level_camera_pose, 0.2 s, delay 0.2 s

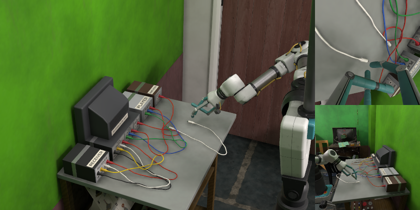R 173 1400 1968, -55 79 27, -70 -61 35, 40, tips 0 53 154, 11 6 200, -11 7 200. Base. Camera 1454, -1 56 83, 100 1 0
R543850742445579527430439535040t500500500i500500500m500500500 B500500500

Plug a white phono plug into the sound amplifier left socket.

R543860742445579527429438533040
